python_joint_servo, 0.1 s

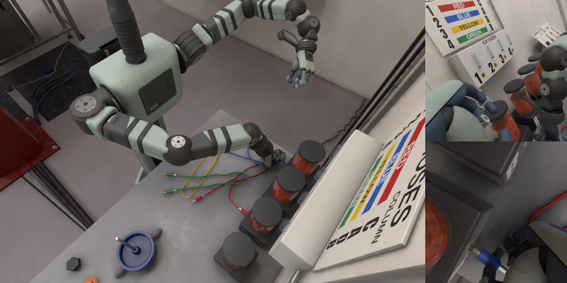R joints 86 -12 85 55 55 7 87, 555 203 33, 41 82 -41, -6 -42 -90, 3, tips 15 27 91, 15 48 92, 6 38 52, -9 37 47. L joints 151 77 46 97 44 -47 -74, 467 303 284, -2 -53 -85, -76 57 -33, 14, tips 14 -21 90, 14 -58 92, 6 -36 63, -8 -34 55. Torso joints 730. Base. Camera 675 -316 861, -38 40 -83, 75 66 -3
right.servo_j([1.498, -0.212, 1.484, 0.960, 0.966, 0.129, 1.512])
right.gripper.move(0.003)
right.move_thumb(0.015, 0.027, 0.091)
right.move_index(0.015, 0.048, 0.092)
right.move_middle(0.006, 0.038, 0.052)
right.move_ring(-0.009, 0.037, 0.047)
left.servo_j([2.643, 1.352, 0.811, 1.696, 0.770, -0.824, -1.299])
left.gripper.move(0.014)
left.move_thumb(0.014, -0.021, 0.090)
left.move_index(0.014, -0.058, 0.092)
left.move_middle(0.006, -0.036, 0.063)
left.move_ring(-0.008, -0.034, 0.055)
torso.move(0.730)
base.move(0.000, 0.000, 0.000)

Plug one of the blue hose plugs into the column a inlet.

right.servo_j([1.499, -0.212, 1.482, 0.947, 0.962, 0.120, 1.502])
right.gripper.move(0.000)
right.move_thumb(0.016, 0.036, 0.086)
right.move_index(0.017, 0.039, 0.086)
left.servo_j([2.642, 1.351, 0.811, 1.695, 0.769, -0.824, -1.299])
left.move_index(0.014, -0.059, 0.091)
left.move_middle(0.006, -0.037, 0.062)
